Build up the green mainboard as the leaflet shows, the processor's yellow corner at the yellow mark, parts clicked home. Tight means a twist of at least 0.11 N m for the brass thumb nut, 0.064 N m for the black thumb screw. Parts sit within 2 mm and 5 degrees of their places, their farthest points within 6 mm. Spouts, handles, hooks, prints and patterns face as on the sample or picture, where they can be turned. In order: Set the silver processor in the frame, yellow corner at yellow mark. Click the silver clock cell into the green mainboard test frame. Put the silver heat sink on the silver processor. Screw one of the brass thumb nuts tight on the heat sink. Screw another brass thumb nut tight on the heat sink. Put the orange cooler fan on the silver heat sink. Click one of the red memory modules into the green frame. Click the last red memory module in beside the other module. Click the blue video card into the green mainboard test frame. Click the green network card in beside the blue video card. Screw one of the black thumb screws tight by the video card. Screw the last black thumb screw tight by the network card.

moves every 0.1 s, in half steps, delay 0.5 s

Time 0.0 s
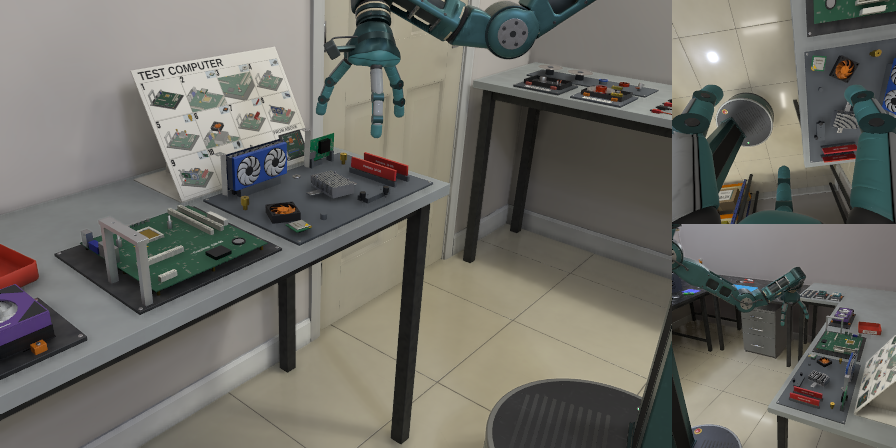C525 R514582535494600499483500599147t500416653i573542653m427542653e576547553

hold
B500500502
B500500509
B500500518
B500500528
R499500496 B500500536
B500500544
B500500551
B500500558
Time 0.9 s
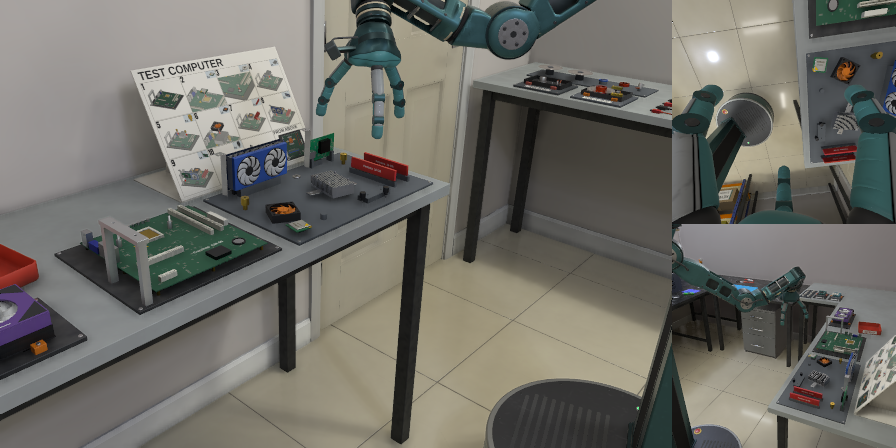C525 R514582533494600499481500598147t500416653i573542653m427542653e576547553

B500500563
R502500498 B500500568
B500500573
B500500577
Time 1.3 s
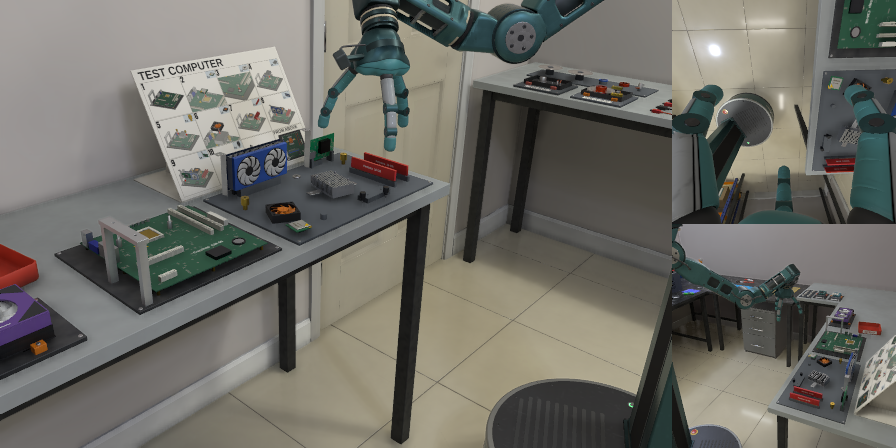C525 R516583515495600498470500595147t500416653i573542653m427542653e576547544

B500500579
B500500580
B500500581
B500500580
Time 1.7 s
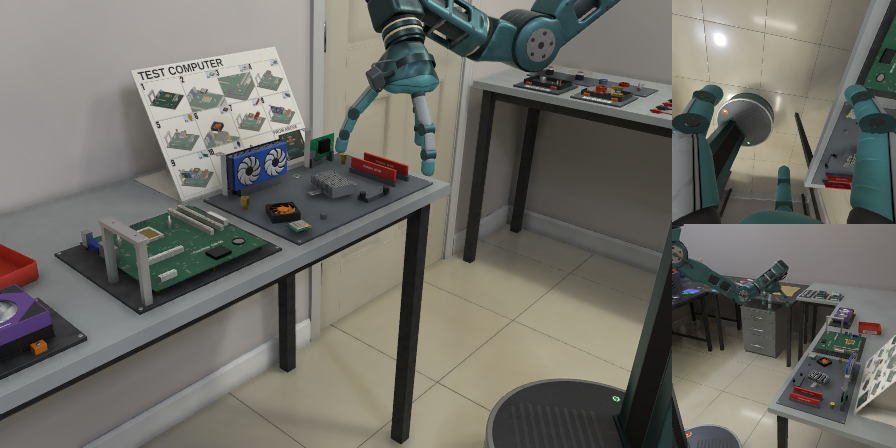C525 R525583487495600497451500587147t500416653i573542653m427542653e578547527

B500500578
B500500576
B500500573
B500500568
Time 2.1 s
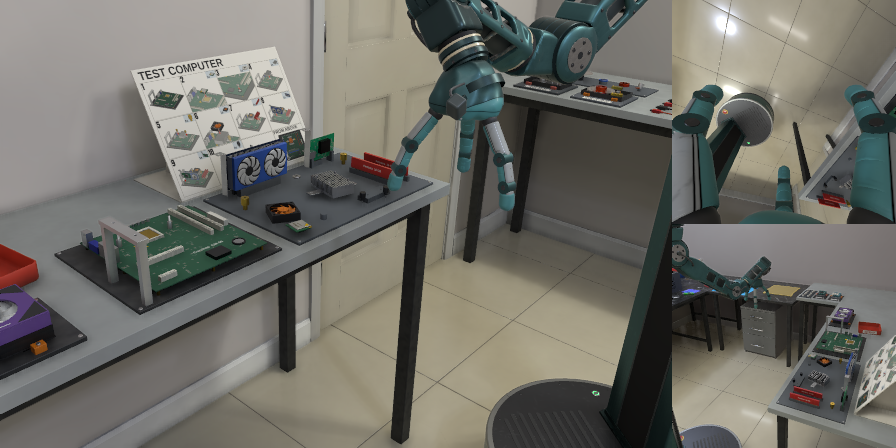C525 R544583455496600496432500573147t500416653i573542653m427542653e585547507

B500500562
B500500556
B500500550
R499500501 B500500542
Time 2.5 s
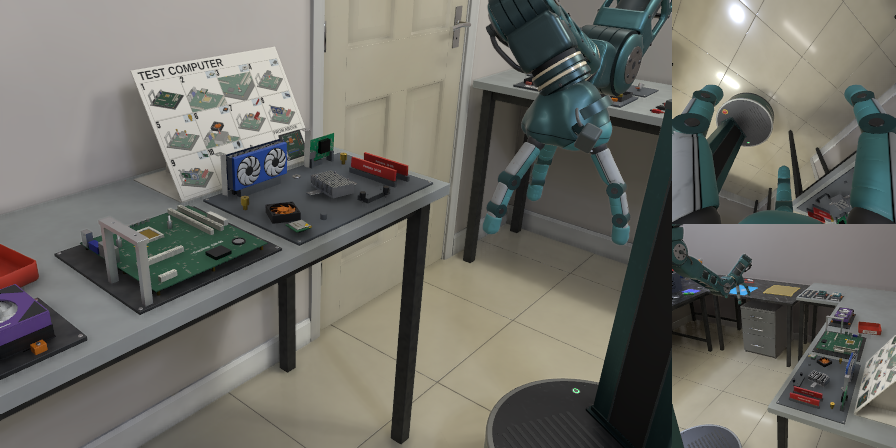C525 R568583430497600495416500555147t500416653i573542653m427542653e596547490

B500500534
B500500525
R497498502 B500500517
B500500508
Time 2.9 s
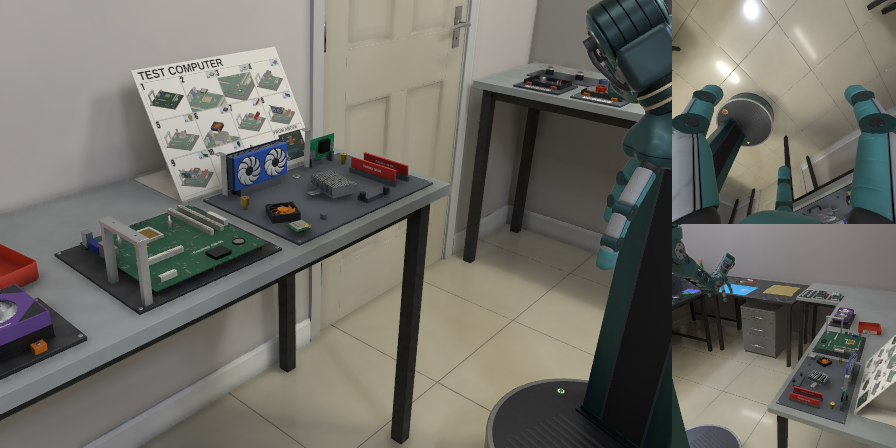C525 R591583415498600495408500538147t500416653i573542653m427542653e608547478

B504500502
R497500500 B512500499
R496502498 B523500499
B534500499
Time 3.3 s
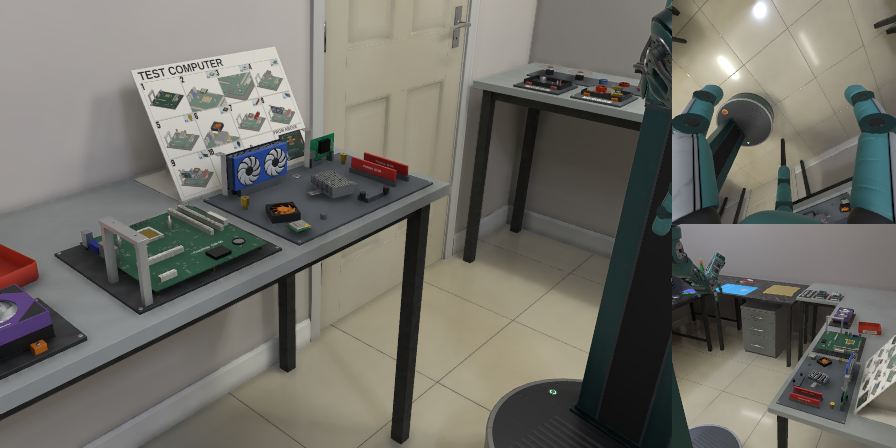C525 R604583409498600495404500529147t500416653i573542653m427542653e615547473

B544500500
B552500500
B558500500
B562500500
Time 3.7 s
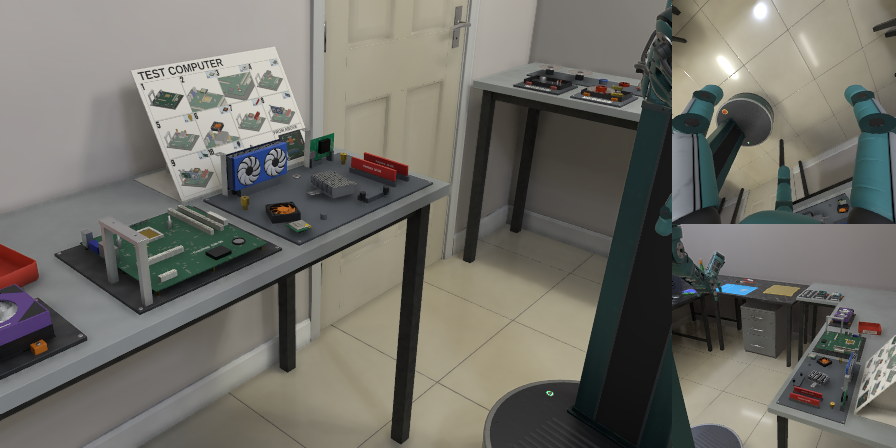C525 R603582407498600494404500528147t500416653i573542653m427542653e614547471

B565500500
B565500499
B563500499
B560500500
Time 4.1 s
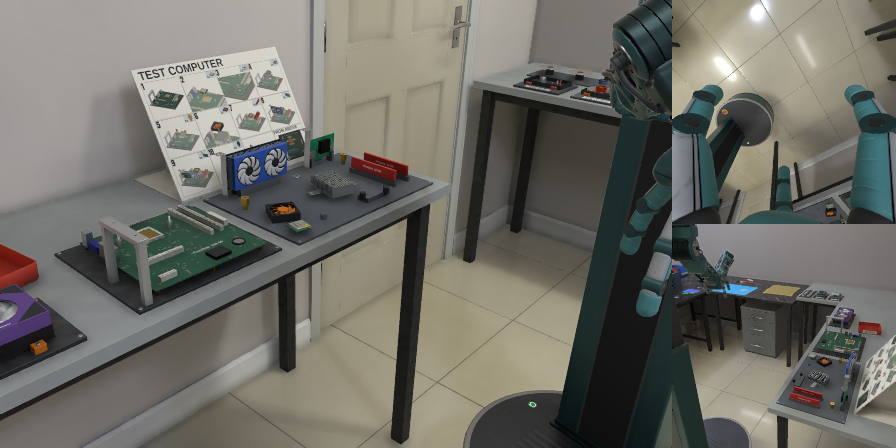C525 R586582394498600494404500529147t500416653i573542653m427542653e600547460

B555500500
B548500500
B539500500
B529500500
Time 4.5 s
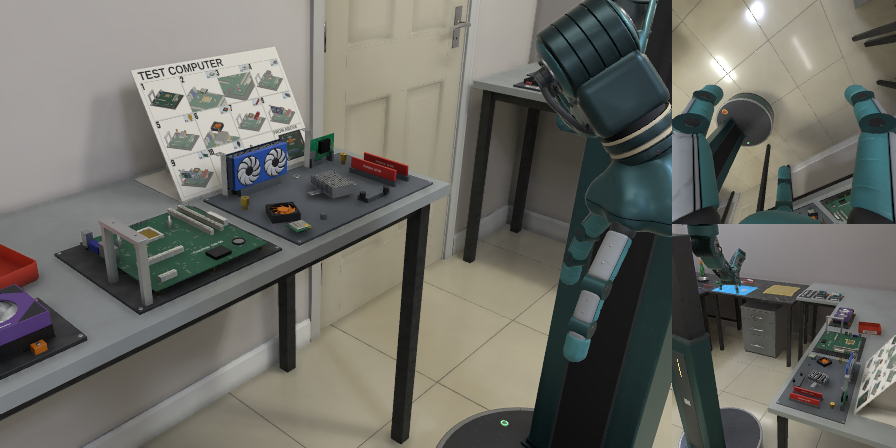C525 R563583376498600495404500529147t500416653i573542653m427542653e578547442

B519500500
B509500499
B501500495
B499500487
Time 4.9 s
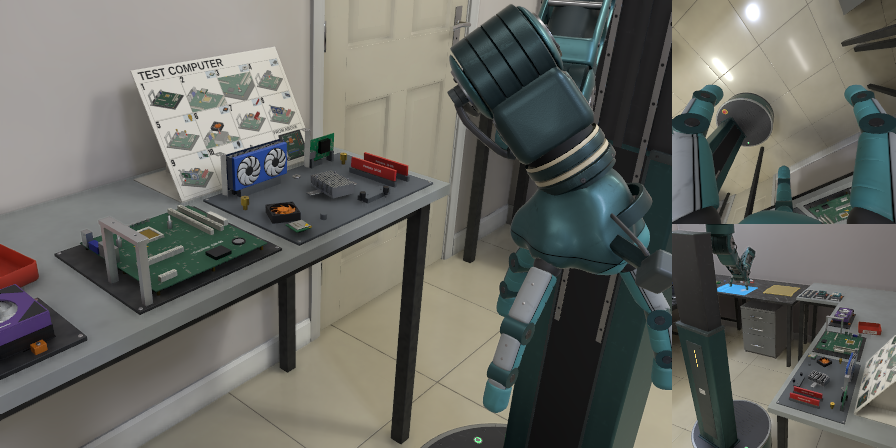C525 R544583362499600495404500529147t500416653i573542653m427542653e558547427

B499500476
B500500465
R493502501 B500500456
B501500448
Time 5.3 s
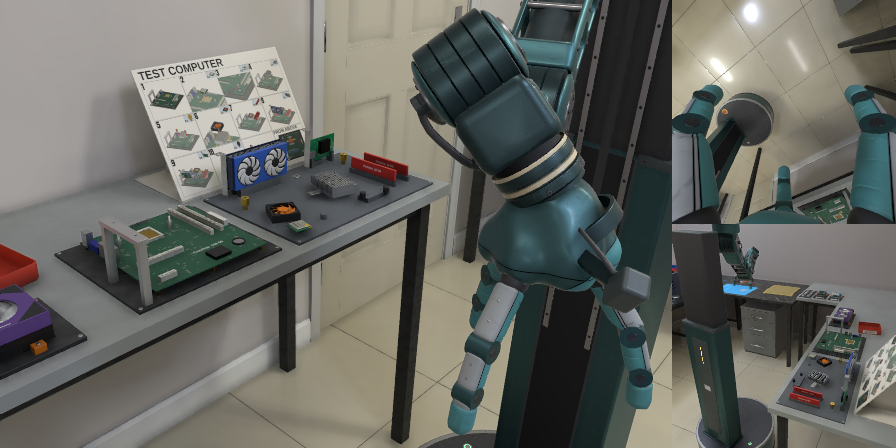C525 R538583357499600495404500529147t500416653i573542653m427542653e551547422

B500500441
B500500434
B500500429
B500500425
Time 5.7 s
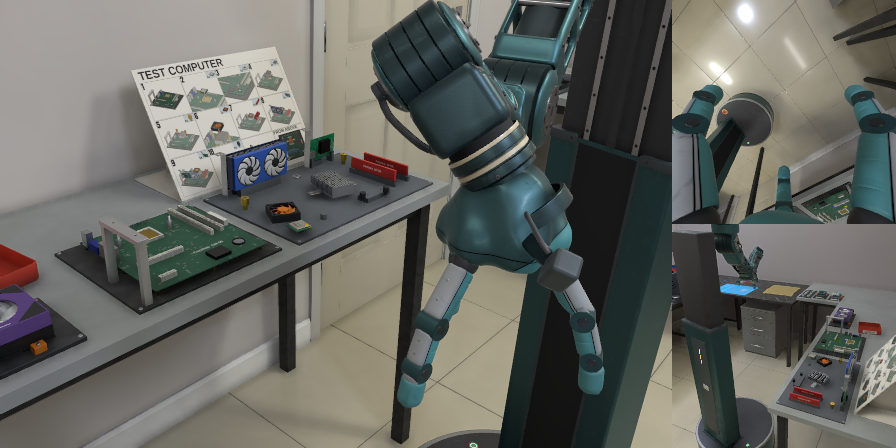C525 R528582363498600495407500537147t500416653i573542653m427542653e546547425

R497500500 B500500422
B500500421
B500500422
B500500423
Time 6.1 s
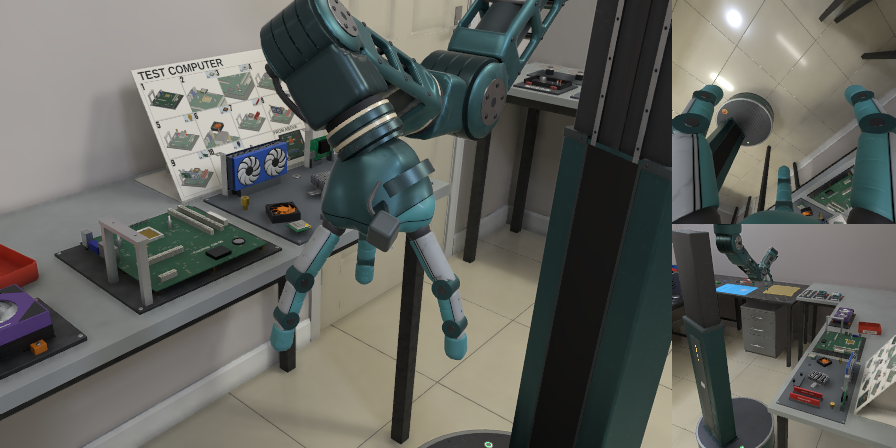C525 R504582379497600495416500554147t500416653i573542653m427542653e535547435

B500500426
B500500430
B500500436
B500500442
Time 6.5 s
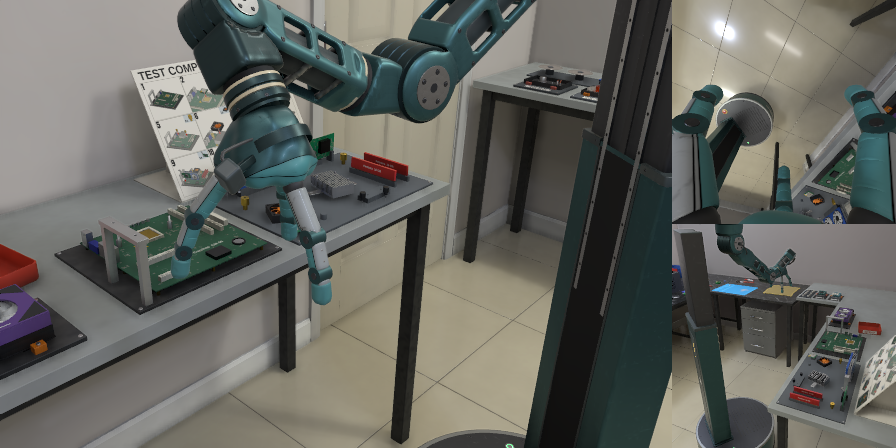C525 R479583404496600496431500572147t500416653i573542653m427542653e522547452

B500500451
R502500498 B500500459
B500500469
B500500478
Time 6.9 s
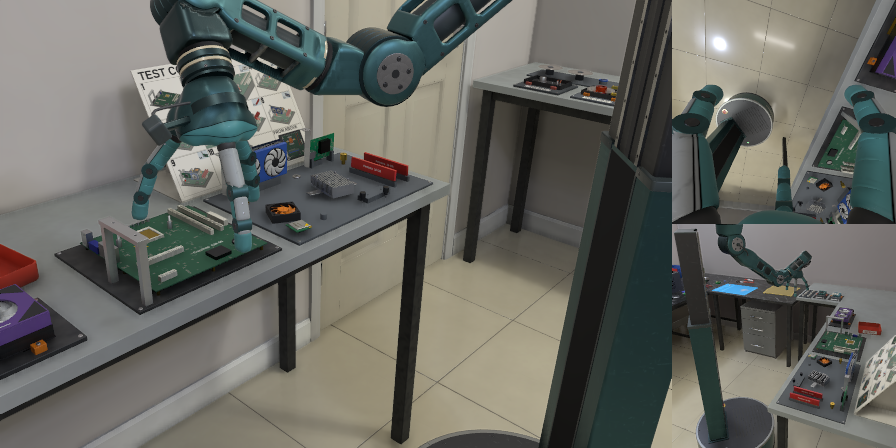C525 R462582432495600497448500586147t500416653i573542653m427542653e514547470

R500500498 B500500489
R500500496
hold
hold
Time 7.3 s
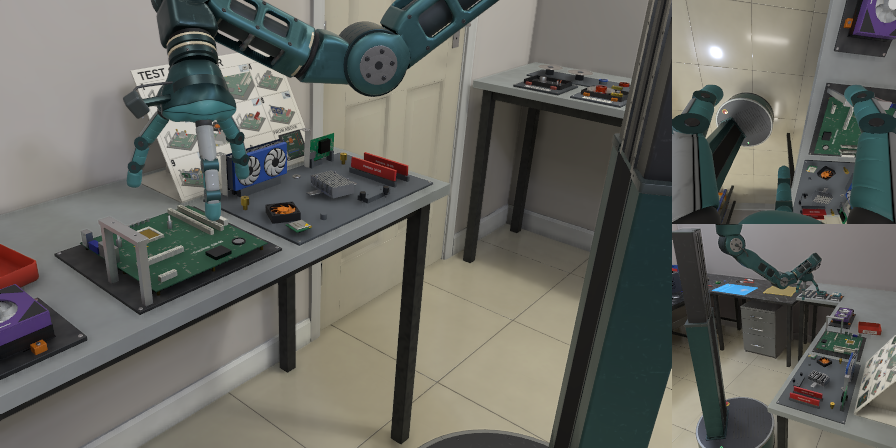C525 R455582452495600498461500592147t500416653i573542653m427542653e512547483

hold
hold
E498500
E482498
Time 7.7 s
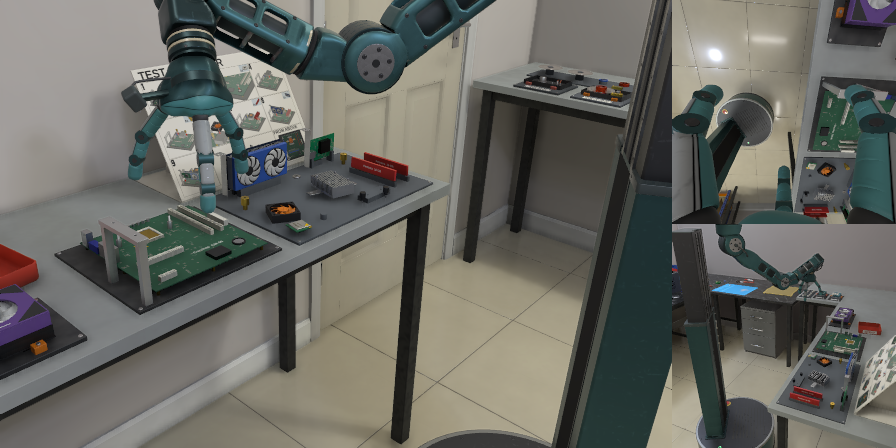C525 R454583456495600498464500593147t500416653i573542653m427542653e511547486

E452495
E418491
E392488
E382487
E390488
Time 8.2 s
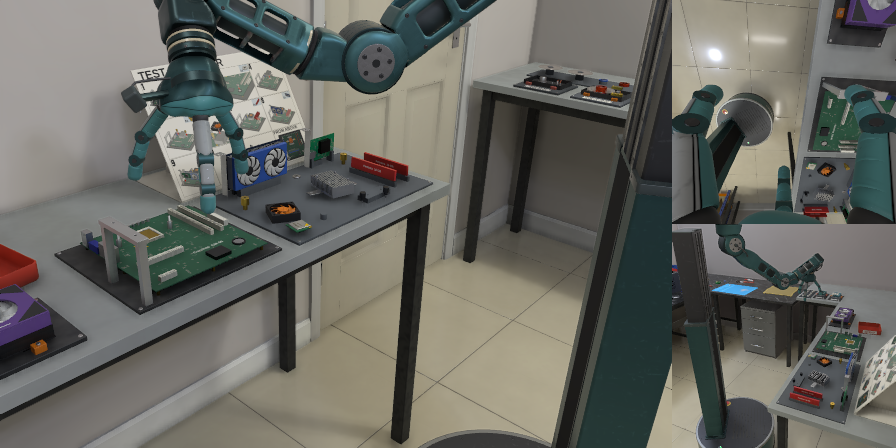C525 R454582456495600498464500593147t500416653i573542653m427542653e511547486

E415490
hold
hold
hold
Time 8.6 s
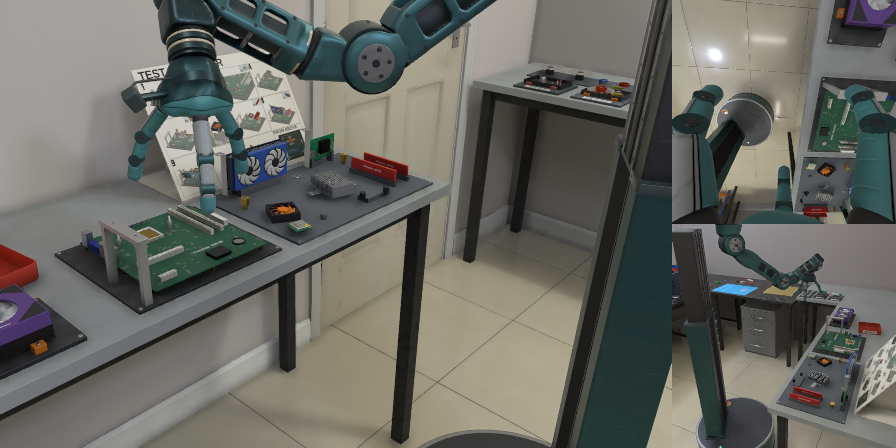C525 R454582456495600498464500593147t500416653i573542653m427542653e511547486

hold
hold
hold
hold
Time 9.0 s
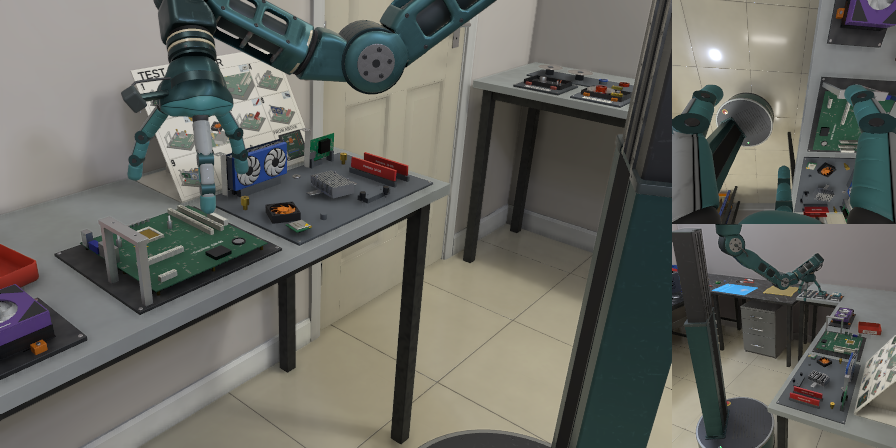C525 R454582456495600498464500593147t500416653i573542653m427542653e511547486

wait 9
R503504516497502505500t500504500i497498500m503498500
R507508536492502512500t500509500i492495500m508495500
R515522561490504519500t500512500i490494500m510494500
R523536580489506525500t500510500i491495500m509495500
R528542589489508527500t500507500i491495500m509495500
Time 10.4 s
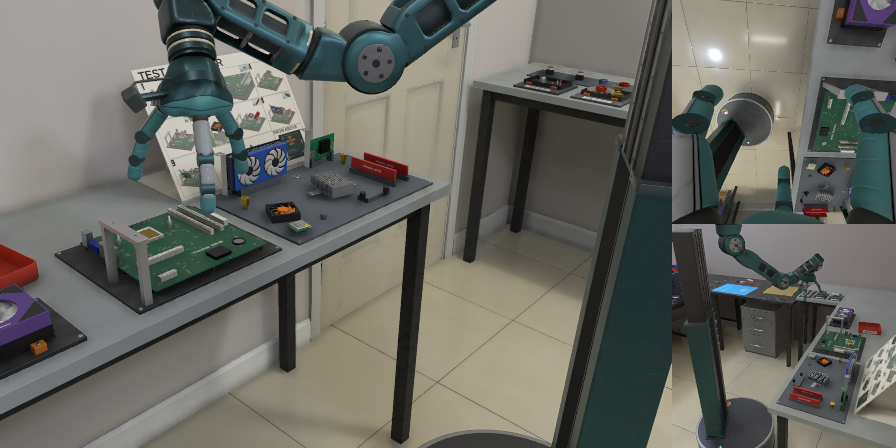C525 R454582456495600498464500593147t500416653i573542653m427542653e511547486

R529542591490510529500t500505500i491495500m509495500
R529540590493510529500t500505500i491495500m509495500
R529538590496512527500t500506500i491495500m509495500
R529538590499512524500t500507500i490494500m509495500
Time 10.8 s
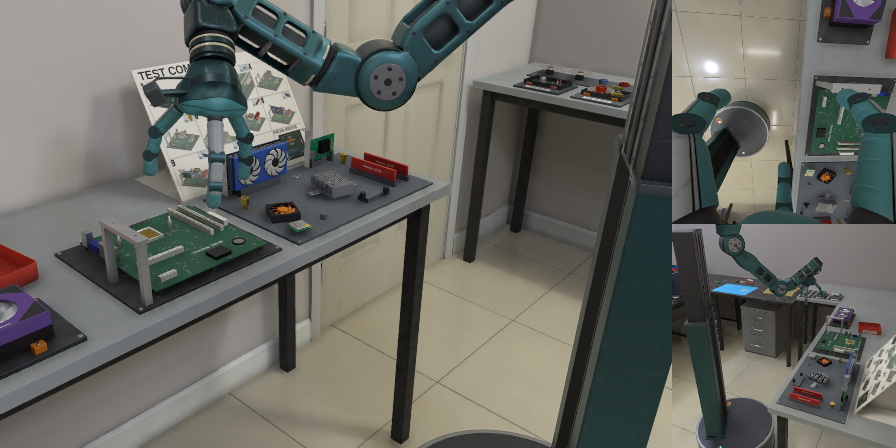C525 R455586465483598492466502594130t500426653i564537653m436537653e517555492

R530538592502512521500t500508500i490494500m510494500
R529534590504514517500t500508500i490494500m510494500
R529534591507514515500t500508500i490494496m510494497
R529534591512512511500t500508500i490494491m510494491
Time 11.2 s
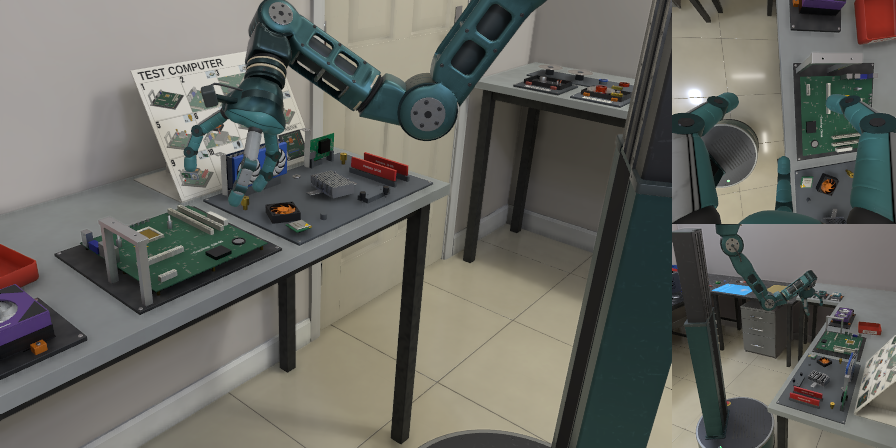C525 R461595486461591488473501596109t500434653i553531653m447531653e536569503

R529532591515512506500t500508500i490494487m510494487
R529532591517512499500t500510497i490494488m510494487
R529532591518512493500t500512492i492495492m508495492
R527532587518510487500t500512488i497498496m503498496
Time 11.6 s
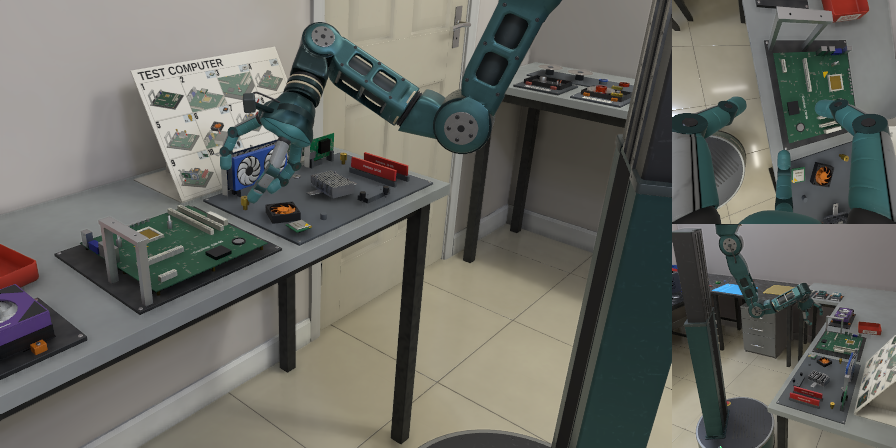C525 R467602506447584493483497598085t500443653i542524653m458524653e552576507

R523530580516508484500t500512487i498499499m503499499
R520526564511506483500t500510493i498499499m502499499
R514522548507504484500t500503502i495497498m505497498
R510516533504502486500t500495505i499500500m501500500
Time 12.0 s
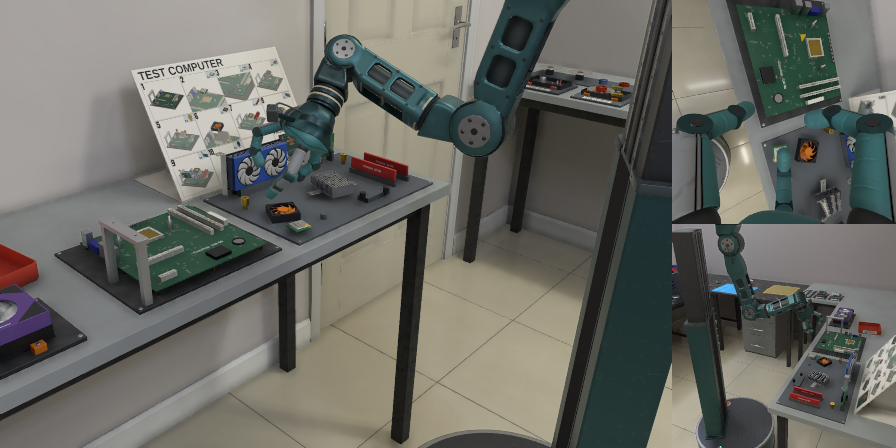C525 R474609526444583507491485599057t500455651i528516639m472516639e560578509

R507512520502500490500t500499498
R503510510499500493500t500503495
R502508506t500505494
Rt500501499i498499499m502499499
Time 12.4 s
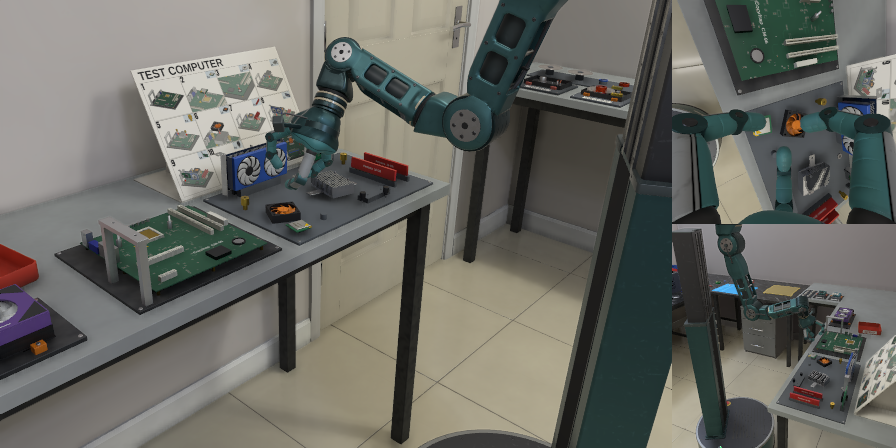C525 R479616543455587518494477597041t500470638i525514636m475514636e558577513

R500502500t500502499i501500500m499500500
hold
R500500500
hold
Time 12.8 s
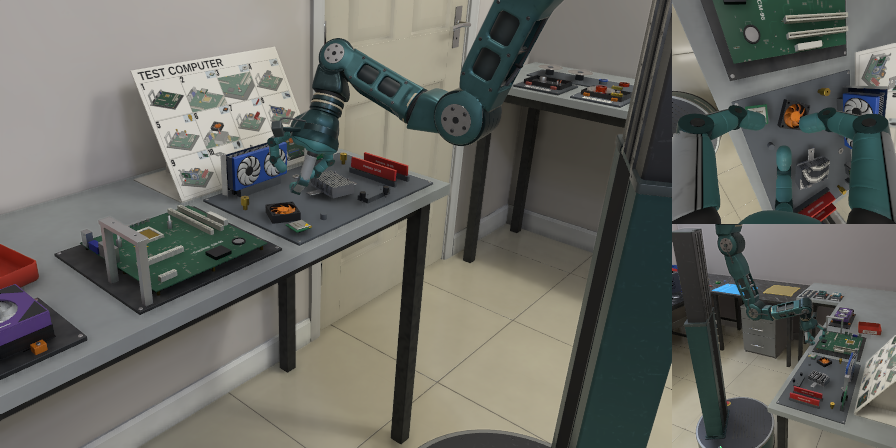C525 R480619547461590519493476597041t500469638i524514636m476514636e555575516

hold
R494502502499500496500
R487506506498500494500
R484508506498500494500
R484508506496500493500
R484508506495500491500
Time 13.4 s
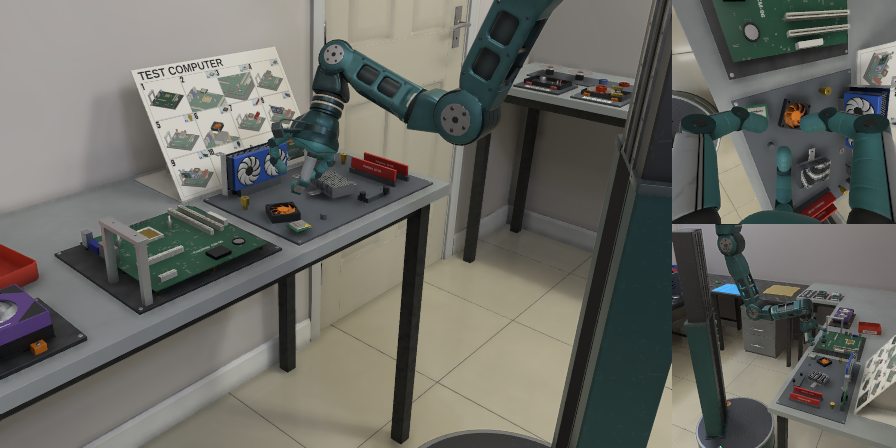C525 R481619547461590519493476597040t500472636i525514636m475514636e555575516

R484510506495500491500
R485512504495500491500
R487510503495500491500
R490510503497500490500
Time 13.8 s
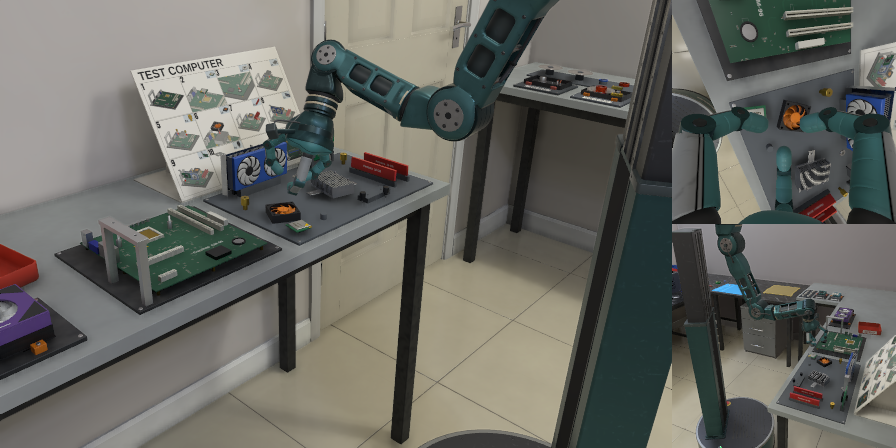C525 R479620548464592518492478597040t500472636i525514636m475514636e551574518

R493510501497502490500
R497512500494502490500
R499514498493500488500
R509520492491500484500
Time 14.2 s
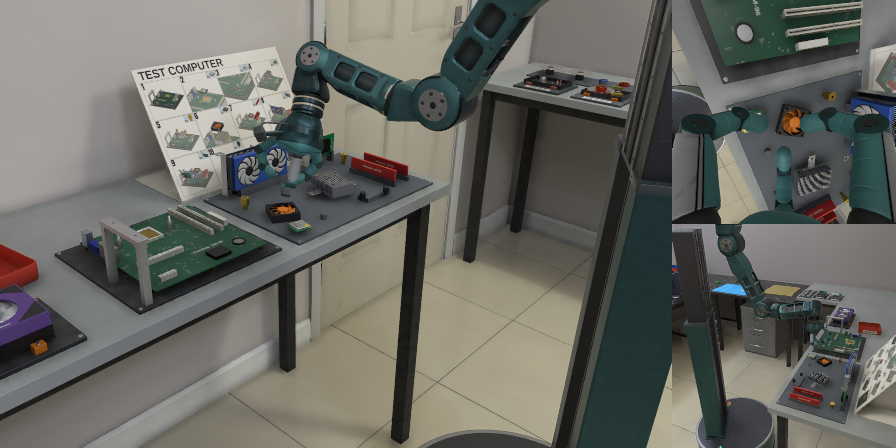C525 R475623549470594514491482598040t500472636i525514636m475514636e545571522

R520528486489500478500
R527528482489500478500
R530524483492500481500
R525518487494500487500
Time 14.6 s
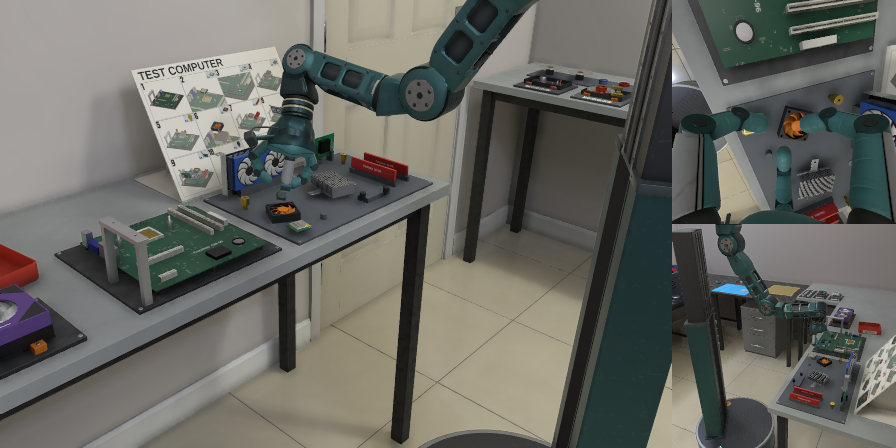C525 R474625550478597511490486599040t500472636i525514636m475514636e540567524

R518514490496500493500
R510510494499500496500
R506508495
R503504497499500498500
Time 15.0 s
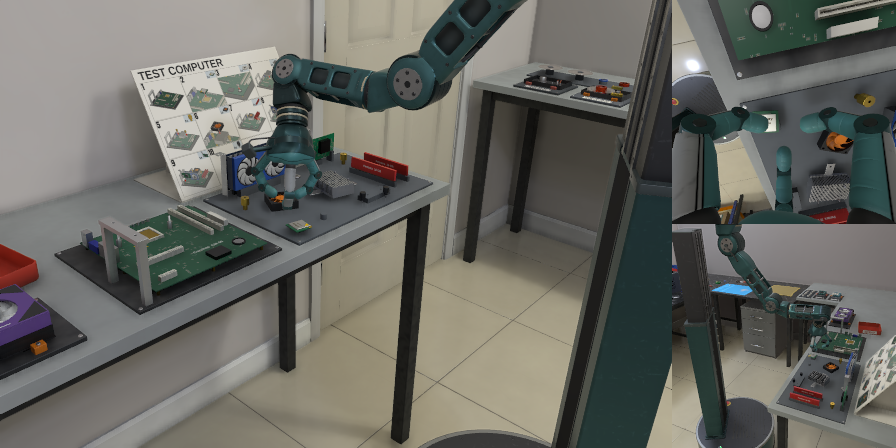C525 R478631547493600504489496599040t500472636i525514636m475514636e535564527

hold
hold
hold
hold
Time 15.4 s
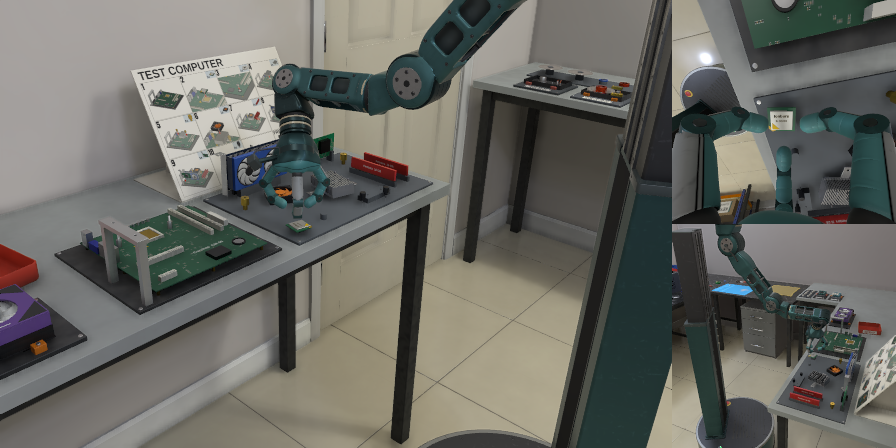C525 R482634544500600501489499599040t500472636i525514636m475514636e535564527

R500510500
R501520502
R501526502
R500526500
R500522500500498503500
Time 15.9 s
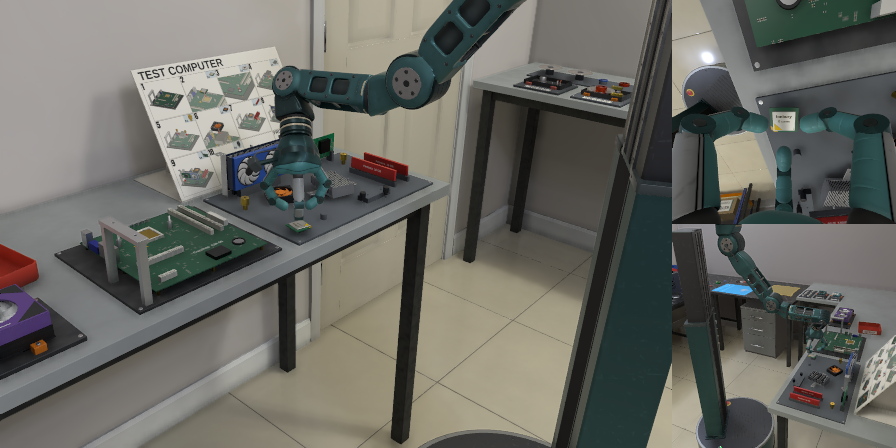C525 R483635544501600500489500599040t500472636i525514636m475514636e535564527

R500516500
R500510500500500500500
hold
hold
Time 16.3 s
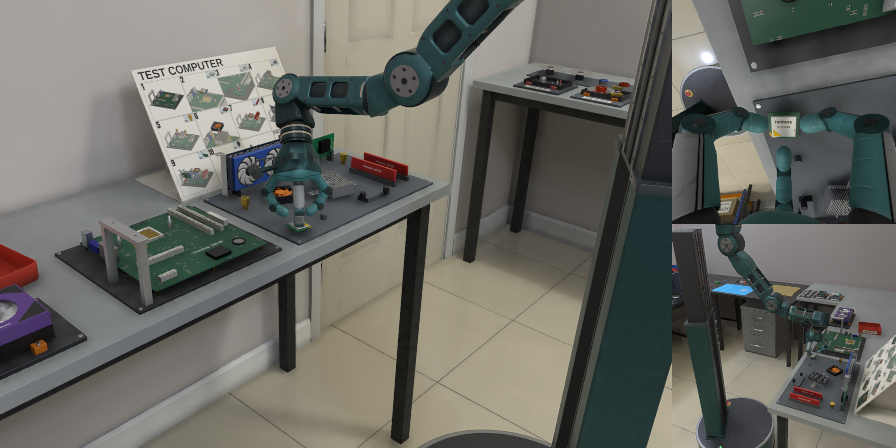C525 R483639544501600500489500599040t500472636i525514636m475514636e534563527

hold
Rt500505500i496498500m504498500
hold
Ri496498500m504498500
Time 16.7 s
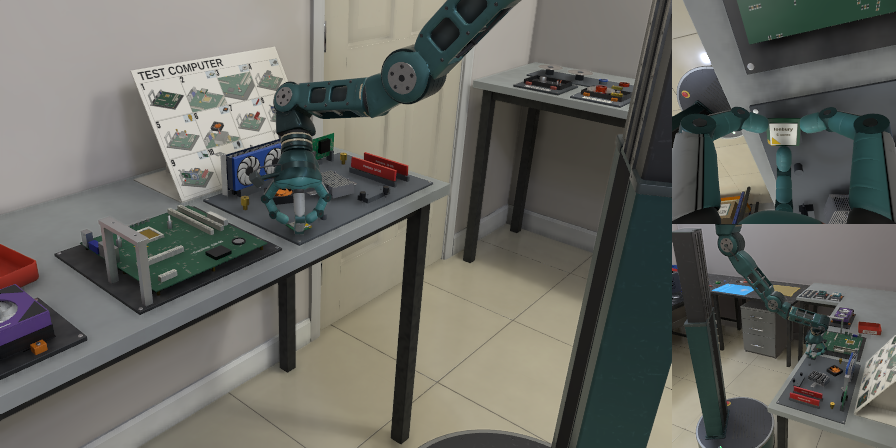C525 R483642544500600500488500599040t500472636i525514636m475514636e533562528

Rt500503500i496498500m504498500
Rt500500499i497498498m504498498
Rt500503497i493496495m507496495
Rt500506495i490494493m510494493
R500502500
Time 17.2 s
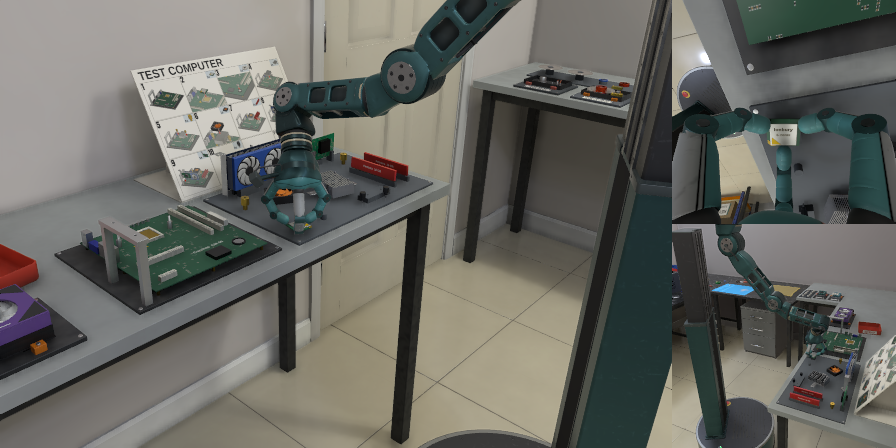C525 R483642544500600500488500599034t500475636i522513636m478513636e533562528

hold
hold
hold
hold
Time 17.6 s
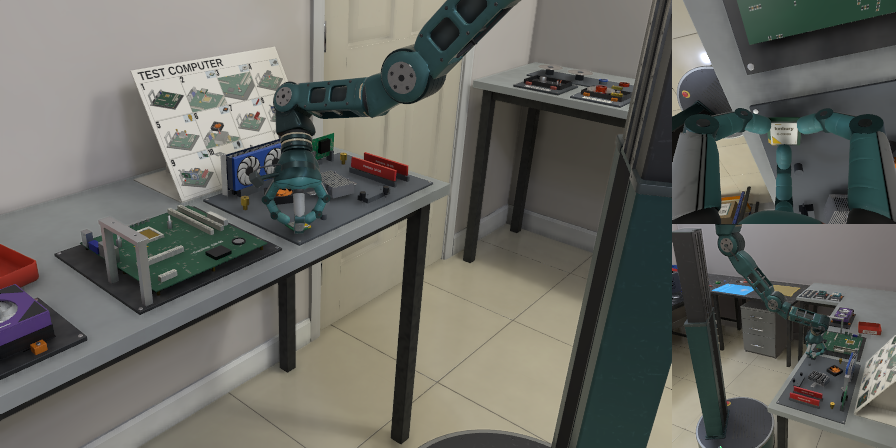C525 R483642544500600500488500599033t500475636i522513637m478512636e533562528

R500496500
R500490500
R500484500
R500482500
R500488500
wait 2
